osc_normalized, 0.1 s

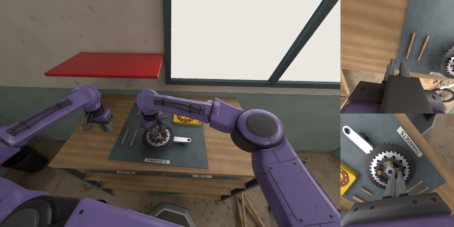R 434 171 119, 0 0 -100, -89 46 0, 4. L 398 406 123, 0 0 -100, 13 -99 0, 16. Base. Head 13 46. Camera 129 18 596, 68 15 -72, 22 -98 0

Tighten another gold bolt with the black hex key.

[-0.005, -0.002, -0.001, 0.005, -0.003, 0.332, 1.00, 0.000, 0.000, 0.000, 0.000, 0.000, 0.000, 0.67, 0.000, 0.000, 0.000, 0.000, 0.000]
